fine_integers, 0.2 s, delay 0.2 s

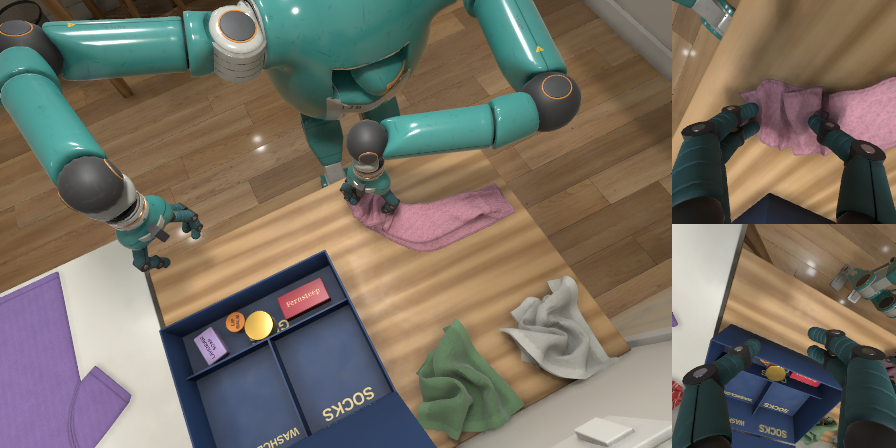R 370 -460 190, -1 1 -100, -58 82 1, 52, tips 0 -35 145, 12 34 147, -12 34 147. L 348 -84 20, 2 0 -100, 74 67 1, 54, tips 0 36 146, 12 -35 147, -12 -35 147. Base. Camera 719 -216 852, -39 5 -92, 34 94 -9
36999,-46041,18950,9485,-29917,-132,5216,0,-3516,14535,1151,3402,14653,-1151,3418,14657,34829,-8351,2035,12725,28541,97,5433,0,3602,14552,1152,-3543,14690,-1151,-3538,14680,0,0,0

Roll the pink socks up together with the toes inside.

37016,-46049,18950,9485,-29917,-133,5217,0,-3494,14532,1151,3376,14652,-1151,3441,14646,35043,-8152,1833,12744,28571,20,4116,0,2944,14559,1151,-2667,14697,-1152,-2753,14686,2,0,0
